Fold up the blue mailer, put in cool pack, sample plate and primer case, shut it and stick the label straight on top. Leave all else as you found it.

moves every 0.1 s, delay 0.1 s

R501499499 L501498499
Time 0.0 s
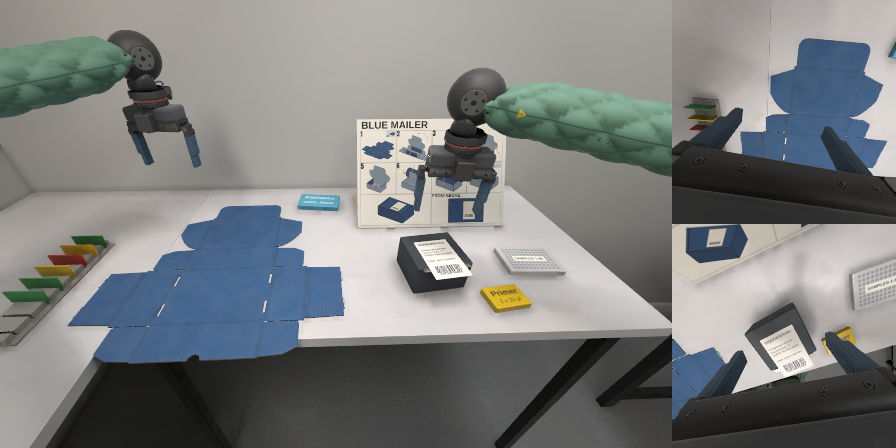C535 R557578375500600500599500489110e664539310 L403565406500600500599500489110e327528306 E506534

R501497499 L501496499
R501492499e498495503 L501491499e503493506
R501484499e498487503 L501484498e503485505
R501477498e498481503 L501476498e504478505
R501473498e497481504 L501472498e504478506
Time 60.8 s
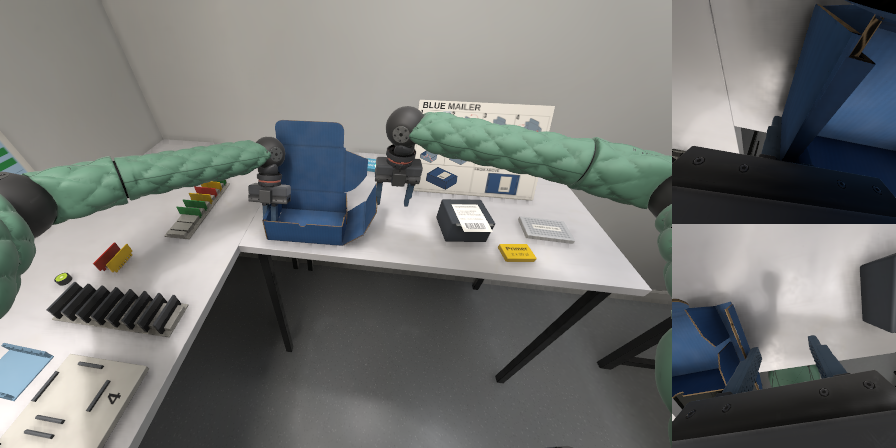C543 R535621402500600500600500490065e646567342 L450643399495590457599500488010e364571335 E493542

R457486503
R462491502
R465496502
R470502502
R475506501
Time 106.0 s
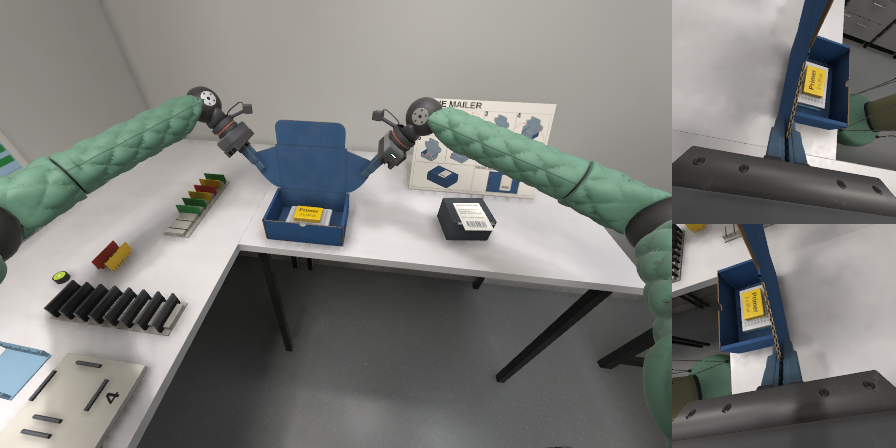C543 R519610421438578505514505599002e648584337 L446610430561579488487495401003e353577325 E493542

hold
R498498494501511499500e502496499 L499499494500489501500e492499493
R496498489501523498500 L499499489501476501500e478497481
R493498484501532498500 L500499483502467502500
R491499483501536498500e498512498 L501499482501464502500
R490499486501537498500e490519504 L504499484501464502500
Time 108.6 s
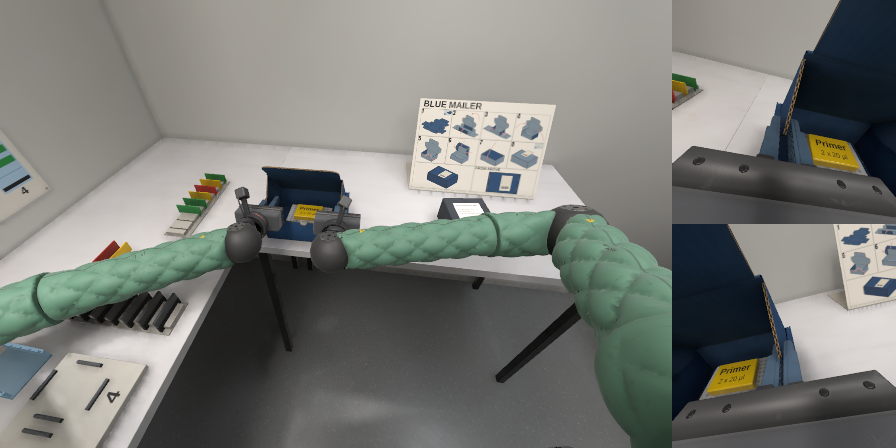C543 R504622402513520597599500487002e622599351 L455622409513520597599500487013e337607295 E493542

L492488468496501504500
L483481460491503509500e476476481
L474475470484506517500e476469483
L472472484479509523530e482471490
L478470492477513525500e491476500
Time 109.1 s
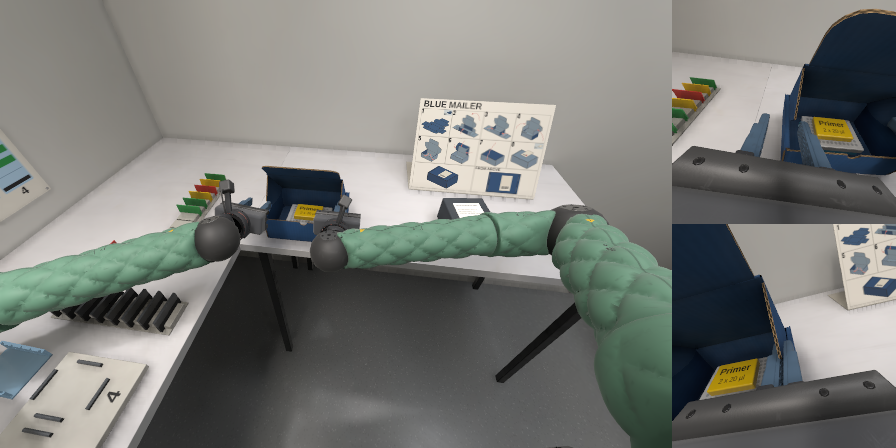C543 R504622402513520597599500487002e622599351 L447614396514538592597515480051e329598288 E493542

L486468497479515525500e497469513
L497461502481519526500e504456528
L507458505482523526500
L514455506482526526500
L515455506483526526500
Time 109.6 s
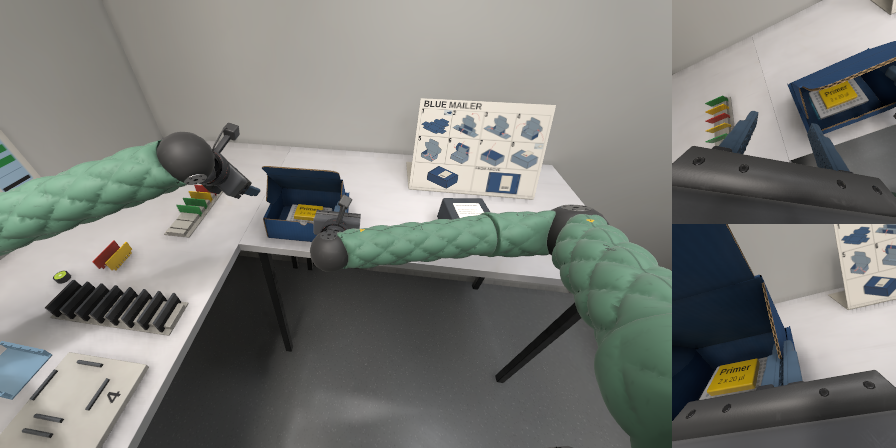C543 R504622402513521597599500487002e622599351 L444594396514575565565542437071e329573300 E493542

L523458506484527525500
L532463507484527523500
L544475507486524518500
L553485508489521513500
L558493507491519510500e553486547
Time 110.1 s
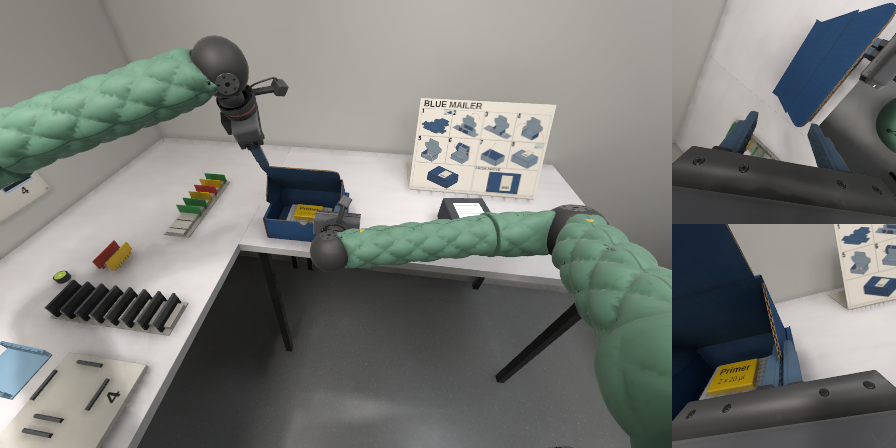C543 R504622402513521597599500487002e622599351 L462579400506592538515537408071e349555324 E493542

Re499502500 L558495507492519508500e555487543
L551506506493516507500
L539519504494512506500
L523520502496507503500
L508508500499503501500
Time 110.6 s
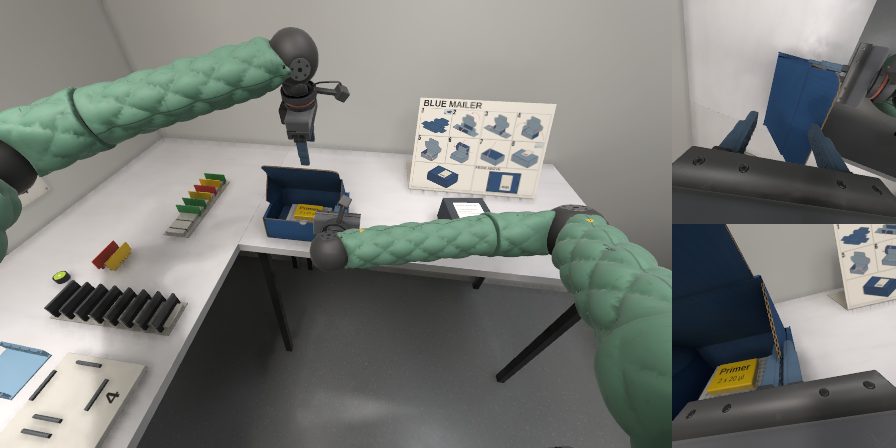C543 R504622402513521597599500487002e621599351 L484583403503597526488526404071e367552338 E493542

R499498498
hold
hold
hold
hold
R501498499 L500498499
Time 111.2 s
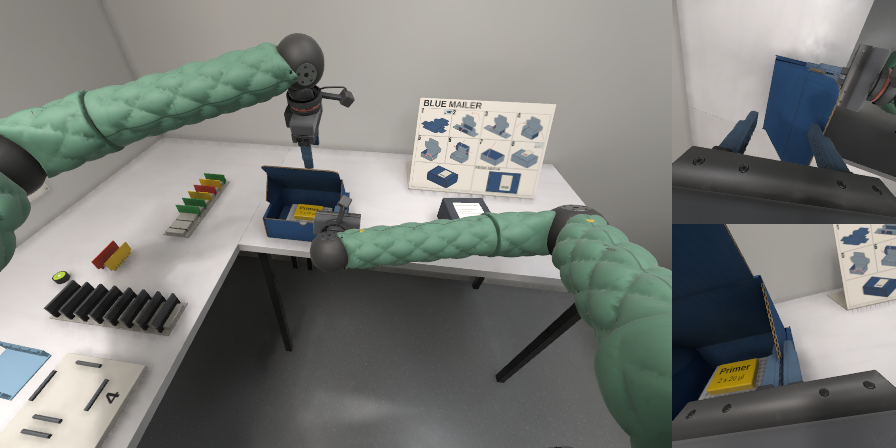C543 R504622402513521597599500487002e621599350 L485584404503597526487526404071e370553340 E493542

hold
L500497498
hold
R499498499501500500500
L499501497
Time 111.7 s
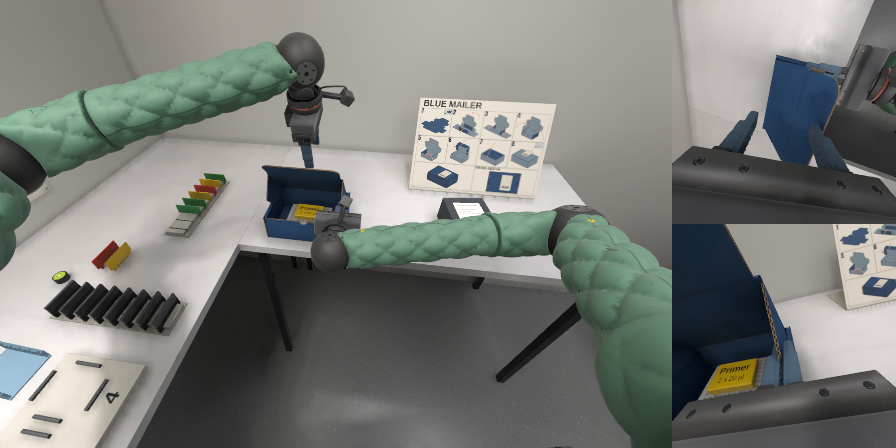C543 R504622402513521597599500487002e622599350 L485584403503597526487526404071e370553340 E493542

L499506492
L498511487
L497516485
L497521487
L498526491
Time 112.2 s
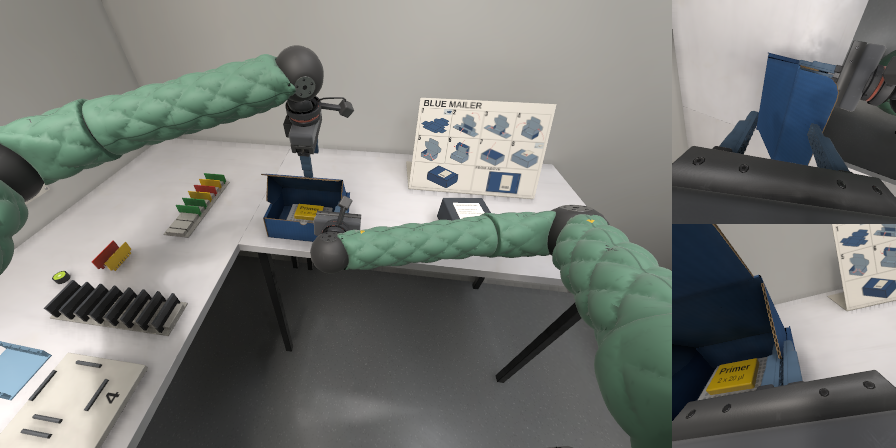C543 R504622402513519597599500487002e621599350 L484589399503597526487526404070e368555339 E493542

L499528494
L499529496e498516498
L499529498
R500498499 L500525505
L501522510500500500488
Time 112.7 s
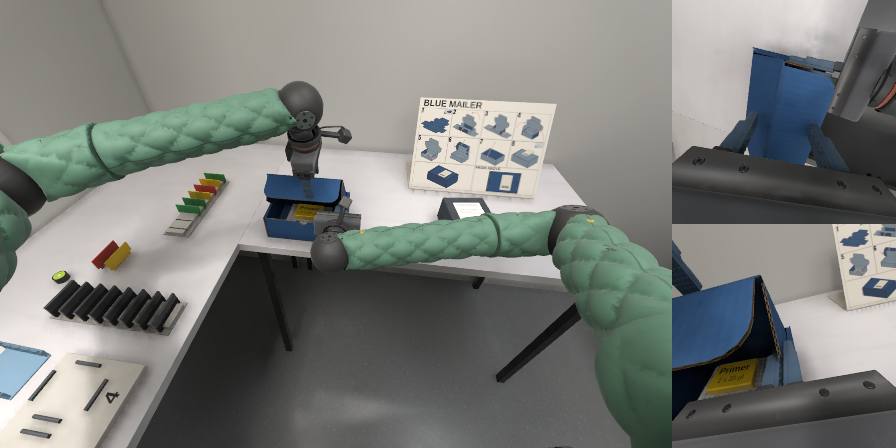C543 R504622402513519597599500487002e622599350 L484603397503597526487526404070e366561337 E493542

L502517512
L501512511501500500469
L501505509502500500500
L500504504502500500500
hold
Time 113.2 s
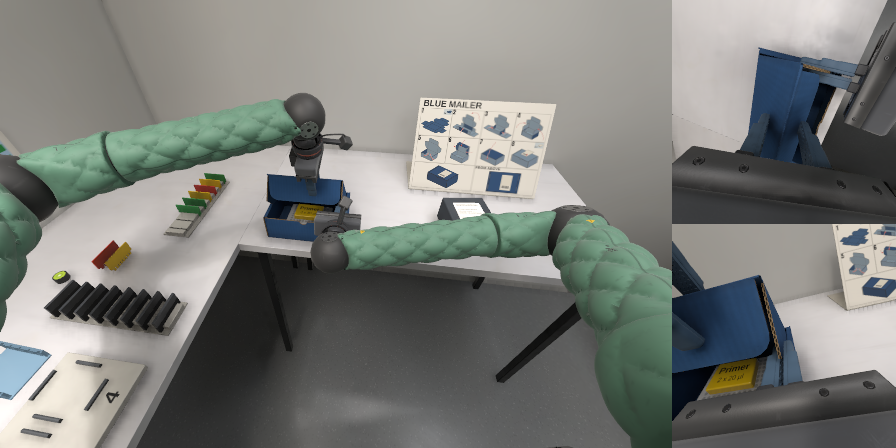C543 R504622402513520597599500486002e622599351 L485608403503596528487529405040e368565338 E493542

L499503501
hold
hold
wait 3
R499496498
hold
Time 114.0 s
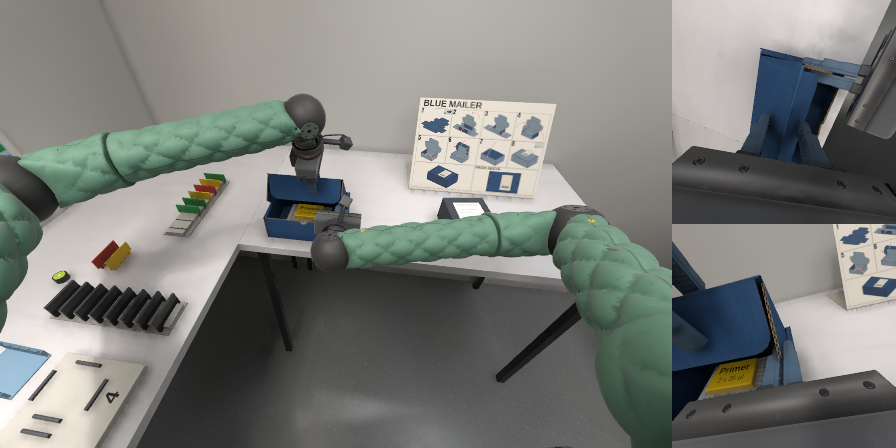C543 R504622402513521597599500487002e622599350 L485608404504596528487529405040e368565338 E493542

hold
hold
R499496498502500500510
hold
R499498498501500500500
hold
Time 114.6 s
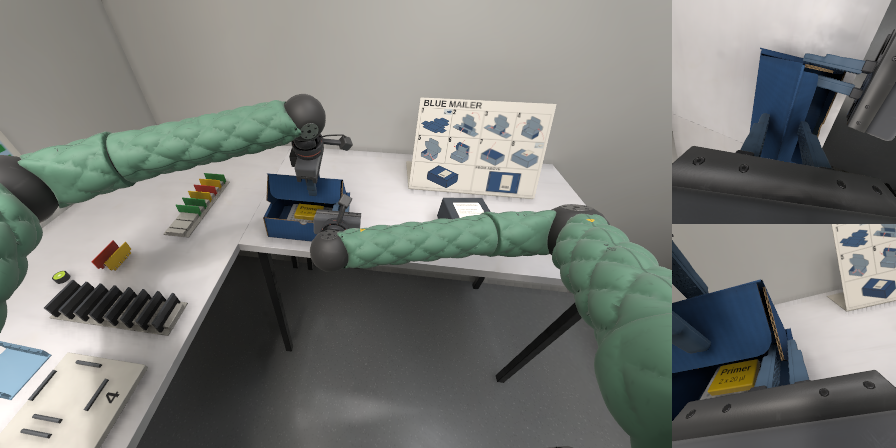C543 R504621402513520597599500486012e621599351 L485608404503596529487529405040e368565338 E493542

R500498491500500500510
R499494471e496503500
R503490454e500504498
R514489449e510503492
R529491458500497497508e529495484 L499503498502500499500
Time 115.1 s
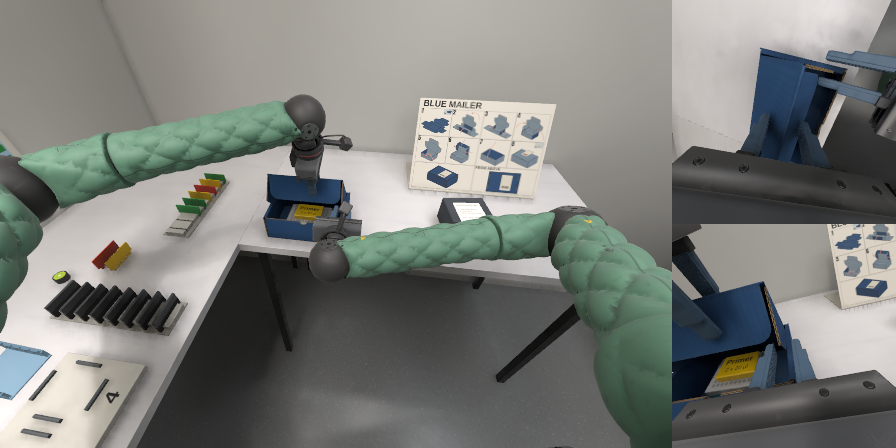C543 R504619392513520597599500487022e621600350 L485608404503596528487529405040e368565338 E493542

R541493479499490489500e554474475 L499507495508500499500
R548496496497484482500e571459464 L498512492514500498500
R550496503496482480500e575451455 L498515491518500498500
R549497502496481480500e572451447 L498516490518500497500
R546496502497481480500e565454442 L498515492517500497500
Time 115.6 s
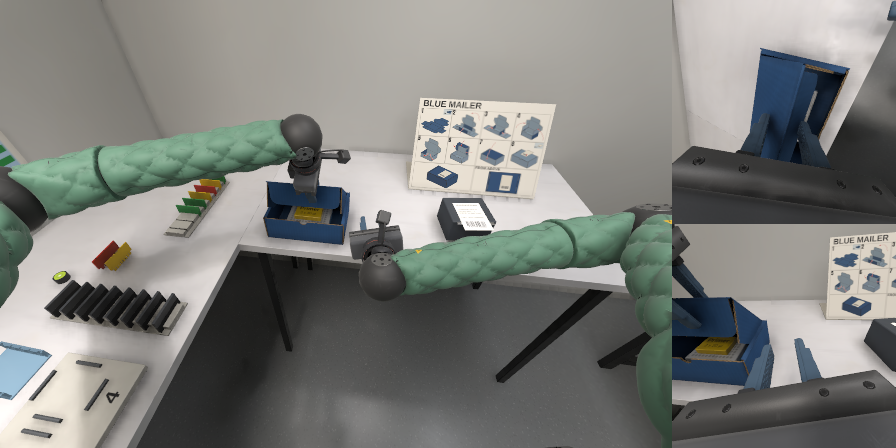C543 R524617382499522598598479506030e648586336 L484612401506589544488545411040e363569335 E493542

R547497502497481480500e561456435 L498515493515500498500
R549497502496481480500 L498514494512500498500
R549497501496481480500 L498511494505500499506e499517495
R549497501496480480500 L497507493486499502500e510526501
R548498499496480480500 L497503491467499505521e523527510
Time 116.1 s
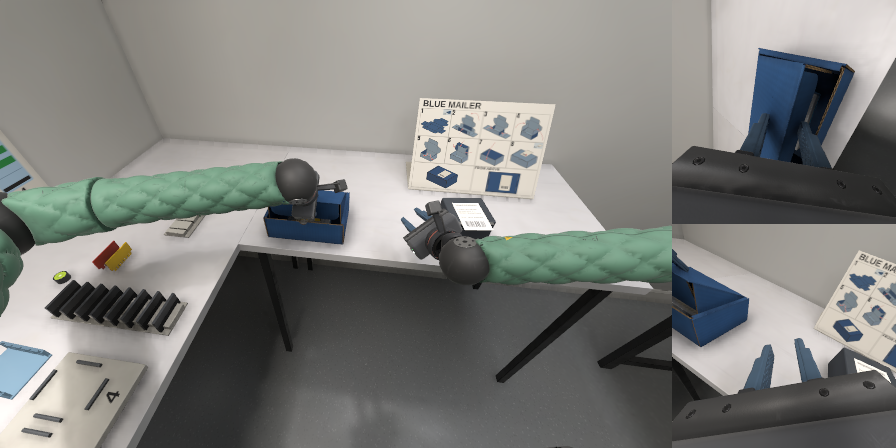C543 R552616384474534590573446541030e683562293 L484620398508578562489562423041e359580331 E493542

R545499497497482481500 L498502489462500505500e527516515
R543500496497483482500 L498504488465501504518e524505515
R540499493497484483500 L498506487473501503500e519502512
R538498491497485484500 L497506488481500502500
R535499490498485485500 L497508488488500502505
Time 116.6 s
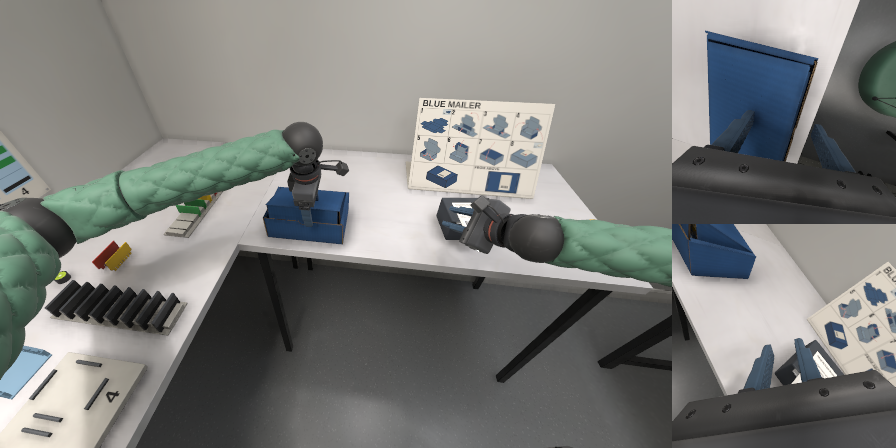C543 R573616383462548579541432561030e691557267 L483622393502599514487514402081e367583335 E493542

R535500489498485485500e504491469 L498508490492500502500e506503503
R537501488497486484500e503486473 L499509494495500501500e506506502
R535501487497486485500 L499508497497500500500
R522500491499491490500 L499507497
R506499496500496496500 L499505498
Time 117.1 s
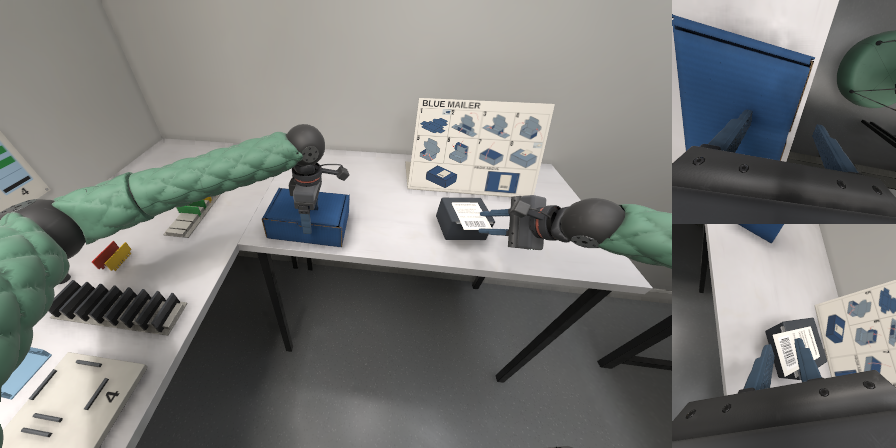C543 R592617378458562566505429570030e694552248 L482626390500600501486501401086e369585336 E493542

hold
L499498501500498500460
L500482509499491500460
L501466518499482500460
L502465524500469500500
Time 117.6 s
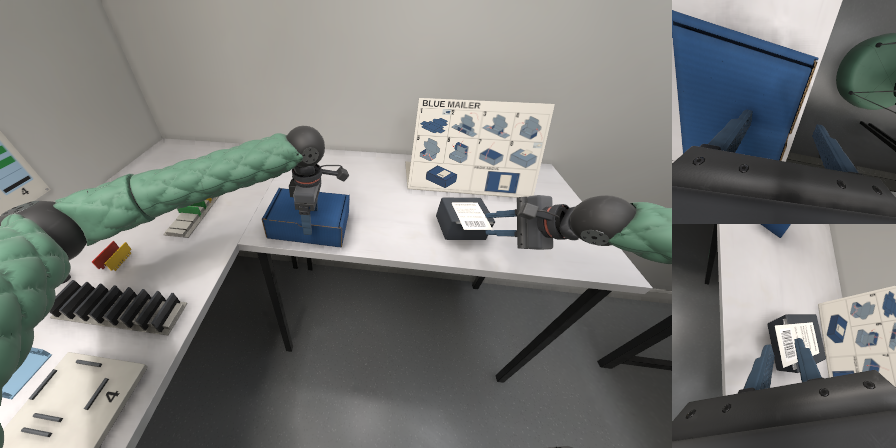C543 R593617377458564565500429570030e694551246 L482623393500600500495500400086e371583338 E493542

L502478525501458501500
L501486525500451500500e517497510
L501487525500450500500e515482512
L500487525501450500460e513480511
L501487525501450500460e515488510
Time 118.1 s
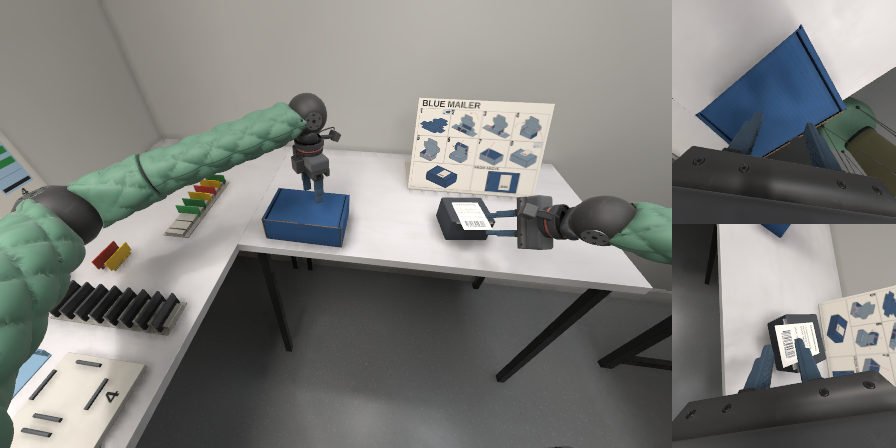C543 R593617377458564565500429570030e694551246 L483613406500600499566499425045e376577342 E493542

L502489525501449500460e519497510
L501489524500453500460
R499498499 L500492515500470500480
L500496504501489500500
hold
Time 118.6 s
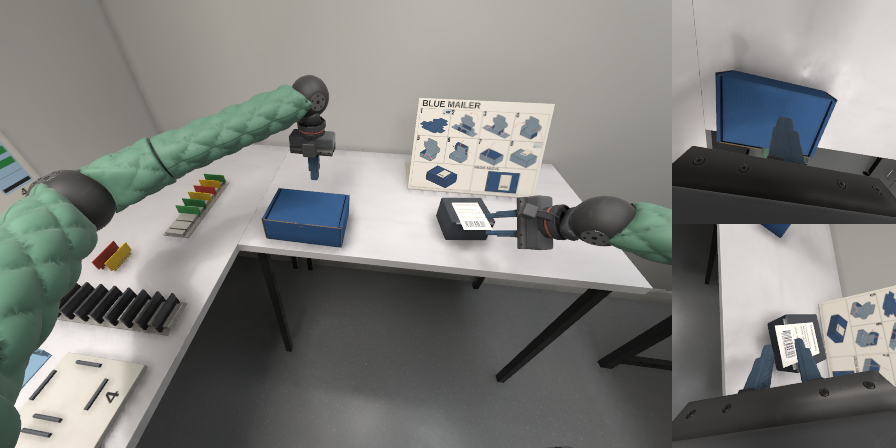C543 R593617377458564565501429570030e693551246 L484609417500600499599500486000e382576345 E493542

hold
hold
hold
hold
hold
R499499499
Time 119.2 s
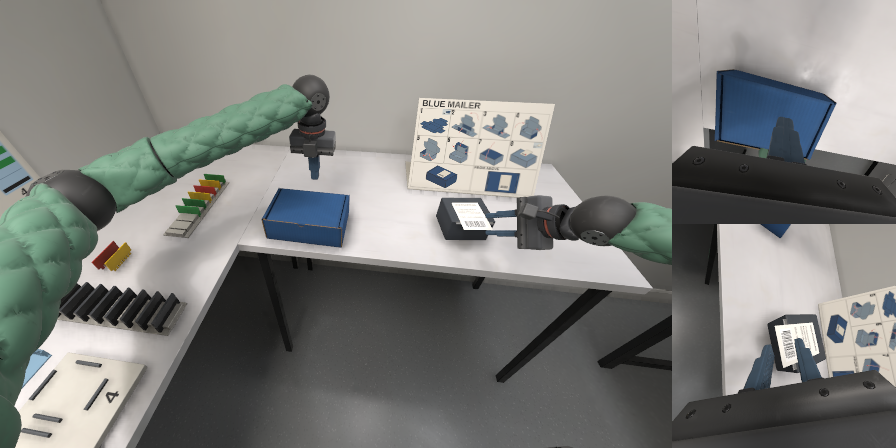C543 R593617377458564565500429570030e693551246 L484609416500600500599500487000e382576345 E493542

hold
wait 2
R500509509
R501519519500501500500
R501525526
R500522524
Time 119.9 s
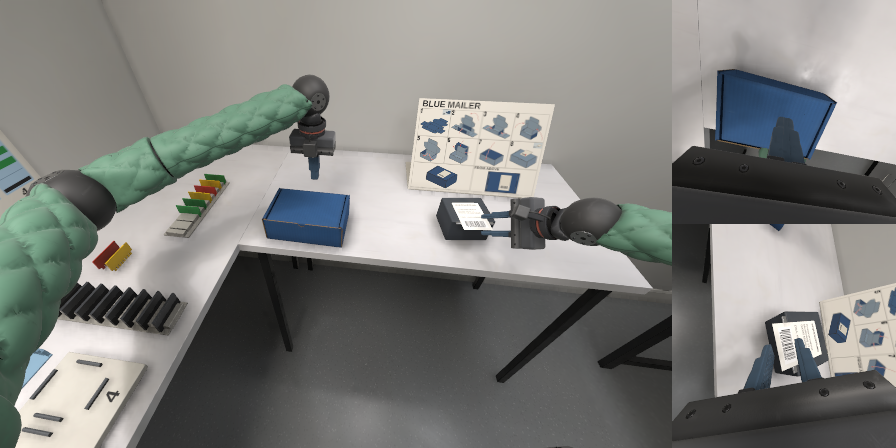C543 R594622382459564565501429570030e693552251 L484609417500600500599500487000e382576345 E493542

R500512516
R499500507
R499490502
R499485502500500500485
R499488501
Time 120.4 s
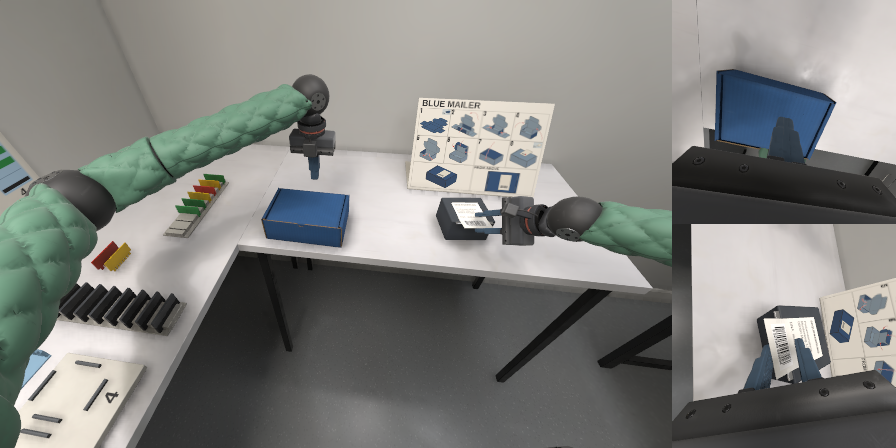C543 R594624389459564565501429571030e692554258 L484609416500600500599500487000e381576345 E493542

R499493499500500500479
R499496498
R499495499
hold
R499497499501500500492
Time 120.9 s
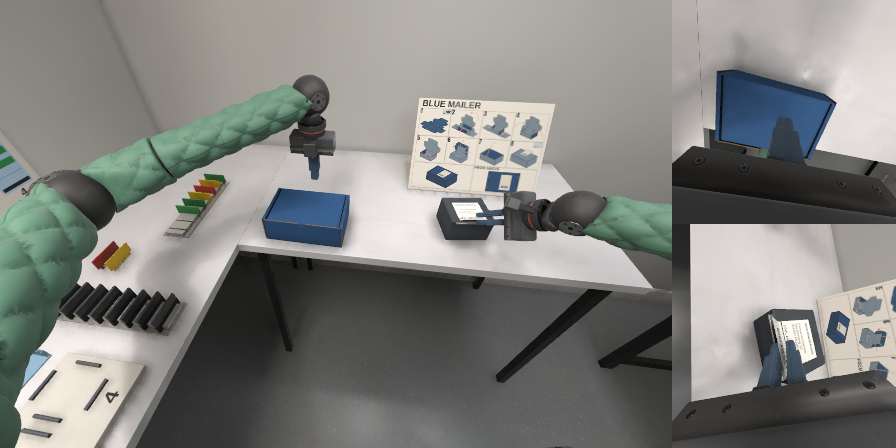C543 R594623389459564565501429571008e692554257 L484609416500600500599500487000e381576345 E493542

hold
hold
hold
hold
hold
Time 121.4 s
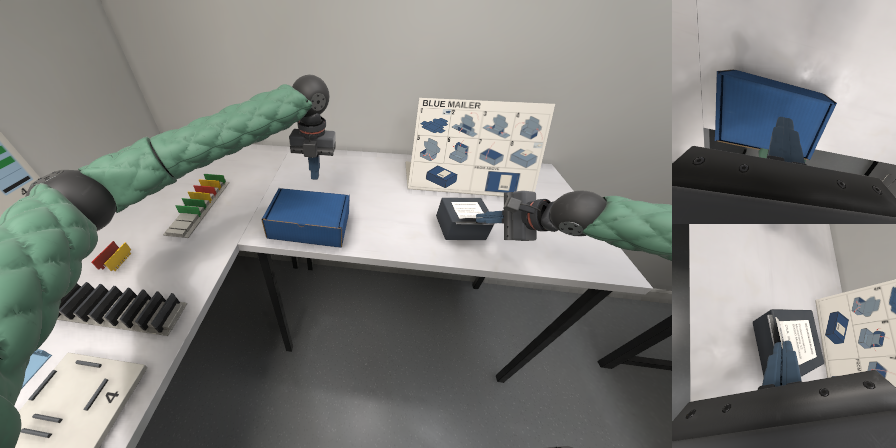C543 R594623389458564565501429570000e693554257 L484609416500600500599500487000e382576345 E493542

hold
hold
R500478503
R500457507
R500445510
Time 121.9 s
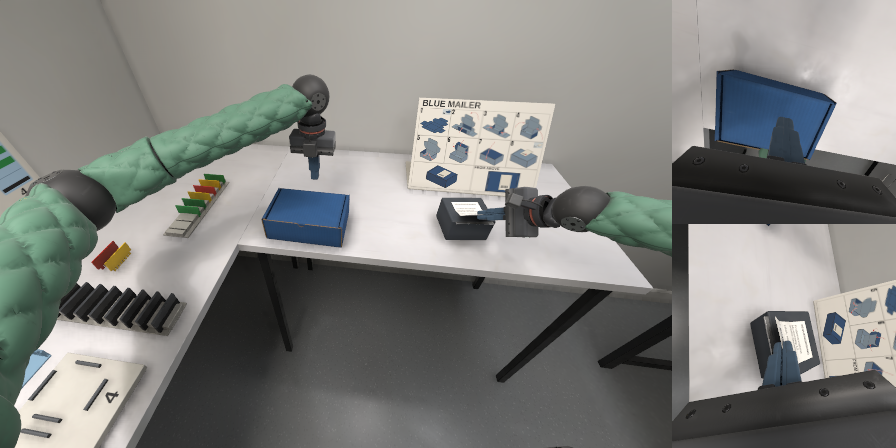C543 R594617390458564565501429570000e692553257 L484609416500600500599500487000e381576345 E493542

R495449509
R476467504502501500500
R455489497504502499500
R442501493506503499500
R442502492506503500500
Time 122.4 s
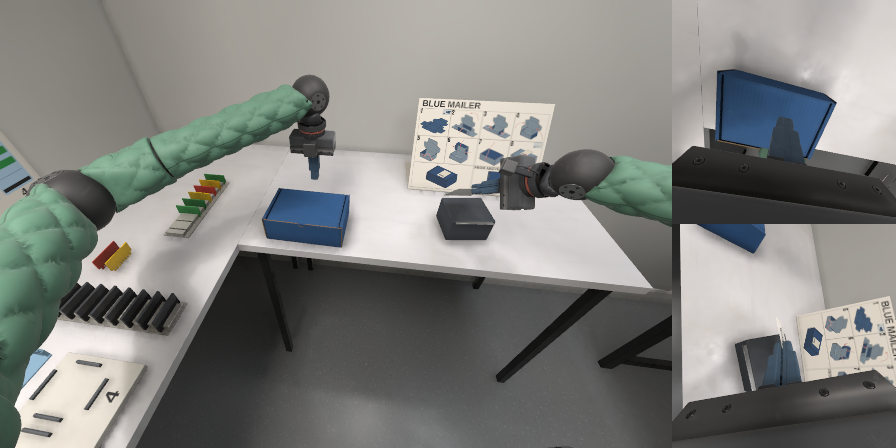C543 R579602392461561569502426567000e691554266 L484609416500600500599500487000e382576345 E493542

R442502492506502500500e488510551
R443501492506502499500
R442500492506503499500
R442502492506503500500
R443502492506503500500
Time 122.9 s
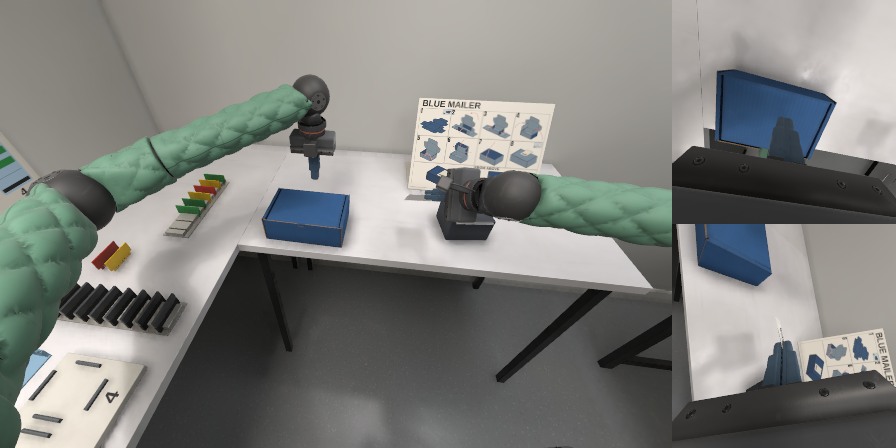C543 R550604388465554577505419559000e683561293 L484609416500600500599500487000e382576345 E493542

R443502492506502499500e465519564
R443501492506502499500
R443500493506503499500
R443501492506503500500
R442502493505502500500e447525558
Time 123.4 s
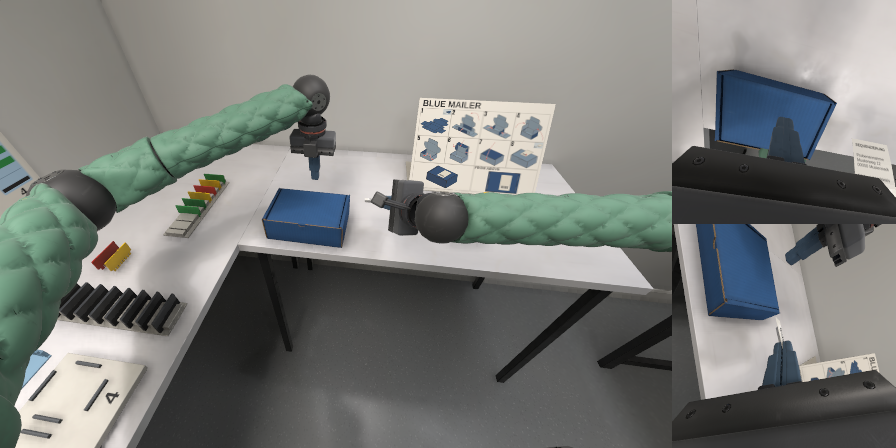C543 R524605385469546583506414551000e667570318 L485609416500600500599500487000e382576345 E493542

R444501499505502499500e443522554
R442500505505502499500e440520552
R445500515504502500500e442516544
R448500524504502500500e445512538
R454498532e452507530
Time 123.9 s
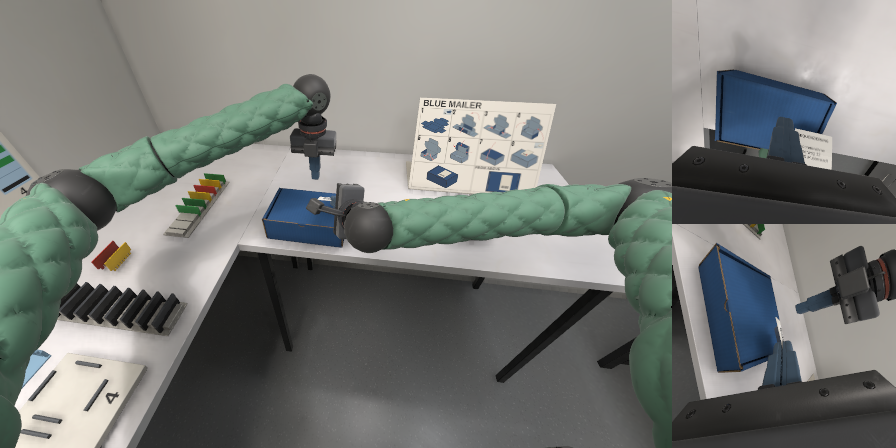C543 R493606390472539588508410543000e633581349 L485609416500600500599500487000e383576345 E493542

R460498534e459505523
R476497523501500500500e476502513
R491498508
hold
hold
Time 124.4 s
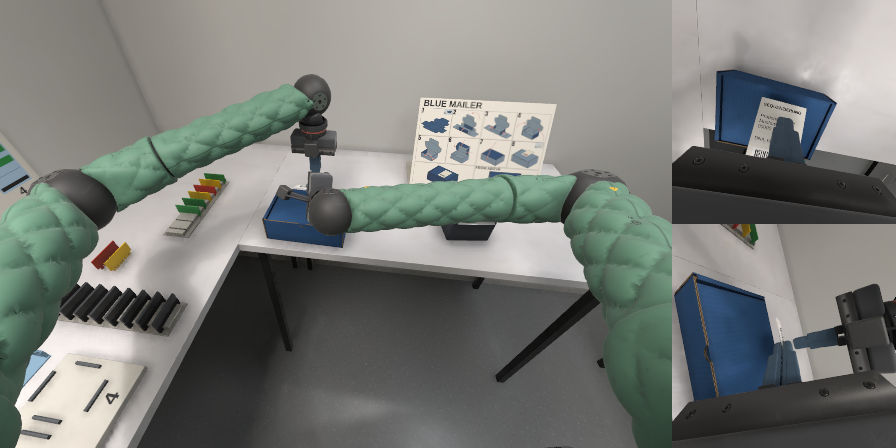C543 R482606399473538588508409541000e622582355 L485609415500600500599500487000e383575344 E493542

hold
hold
R501510501500500499500 L499500498499501500500
R503521501 L499502497499503500500
R502526497 L500507497
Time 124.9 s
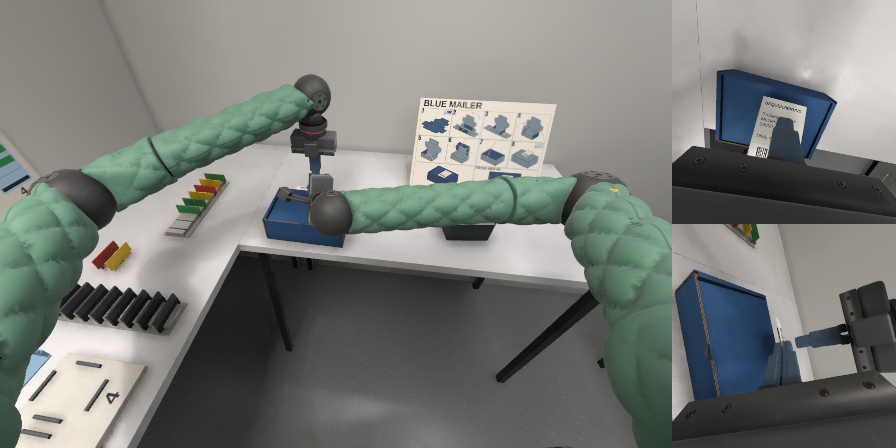C543 R483610400473538588507409541000e623584355 L485609415500600499599500485000e383576345 E493542

R500523491 L500512498
R497519488500499500500e498511498 L499517498
R497516489 L499520499
R498512492 L499522499
R499510494 L499522499
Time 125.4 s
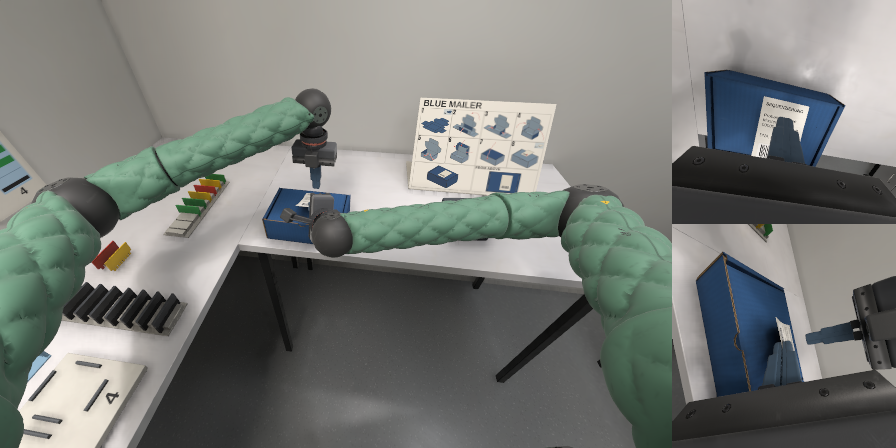C543 R483620396472538588507409541000e623589353 L485618415500600499599500484000e383579344 E493542

R499504497 L499519499
L500515499
L500511499
L499507498
hold
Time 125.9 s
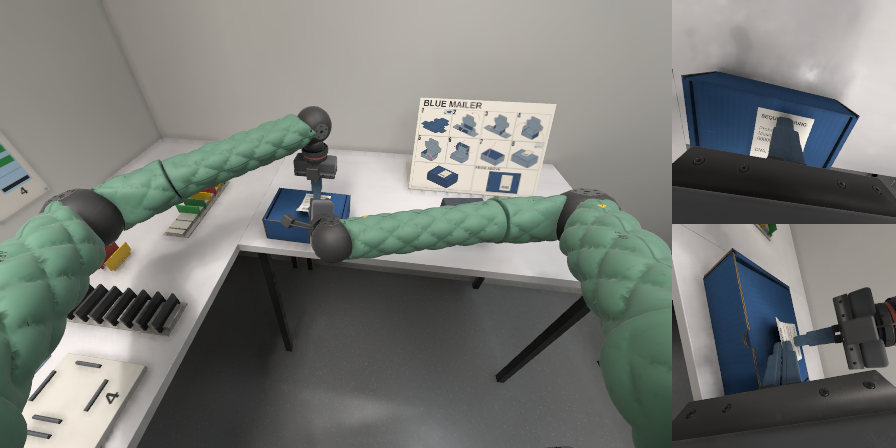C543 R483622395472538588507409541000e623591353 L485626415500600499599500484000e383585343 E493542

R499499498 L499502499
hold
hold
hold
R499499499500500500514
hold
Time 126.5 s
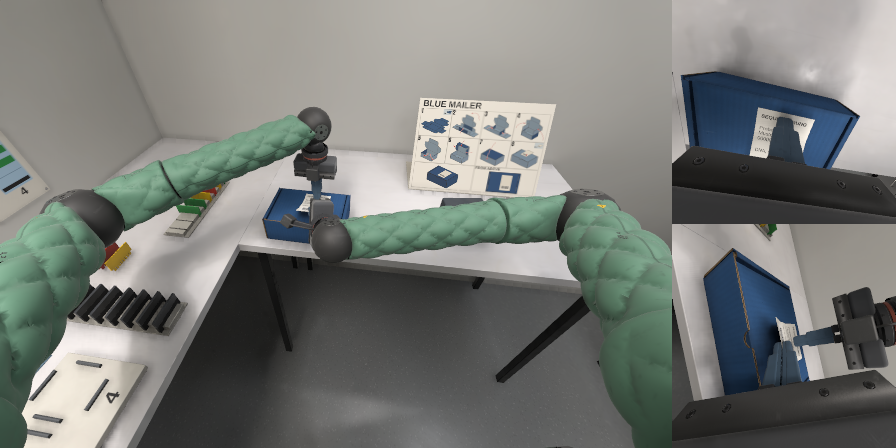C543 R483622396472538588507409541000e623591353 L485626415500600500599500484000e383585343 E493542

hold
hold
R499497497500500500506
R499496493
R497496485
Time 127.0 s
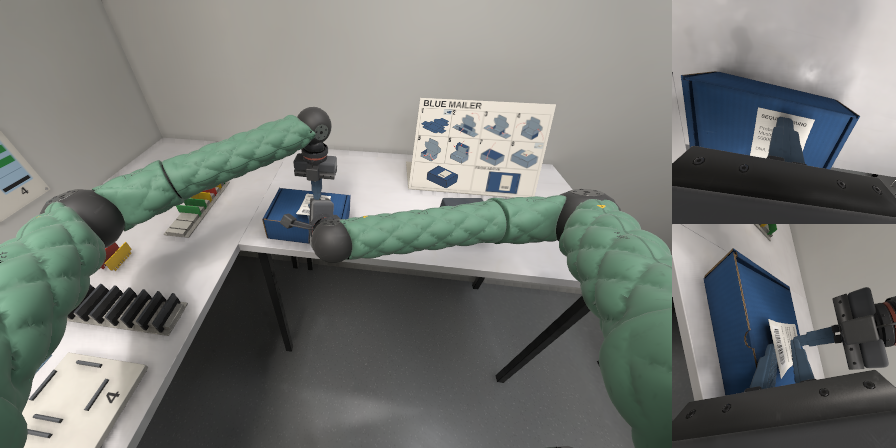C543 R483622395472538588507409542020e622591353 L485626415500600500599500484000e383585343 E493542

R495497476
R493494466500500499530e489506504
R492487456e484503507 Le502500501
R490482449e481503509 L499499498
R490473450e478502510 L499494497
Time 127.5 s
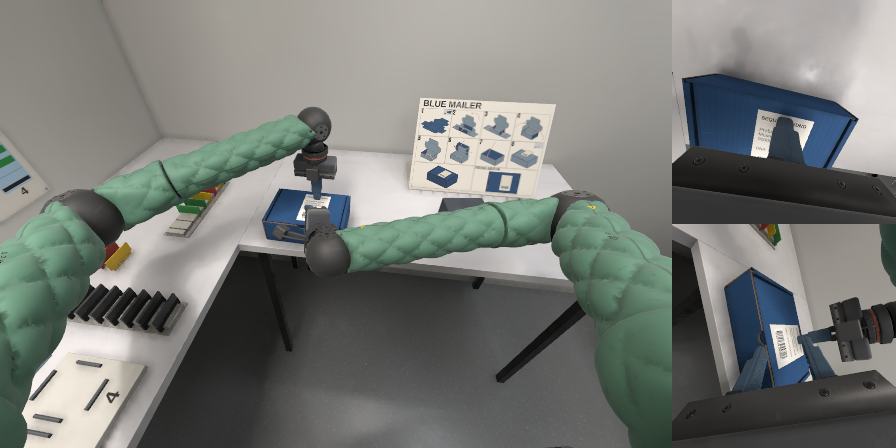C543 R481619382472538588507409541050e619593355 L485626415500600499599500484000e383584343 E493542

R492476463e481500509 L497492490
R496486481 L496494479
L496501477
L498506486
L499507496
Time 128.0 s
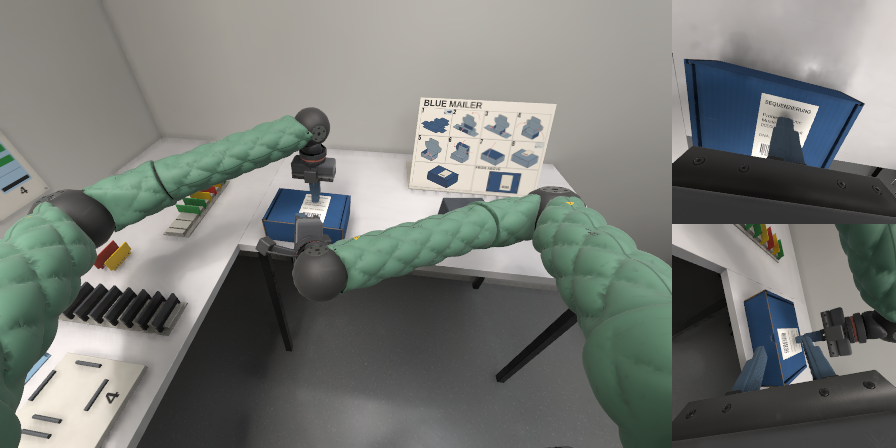C543 R478610367472539588506409542050e611593358 L484625408500600500599500484000e379585341 E493542

hold
L500499499
L500494498
L498492491
L496495479
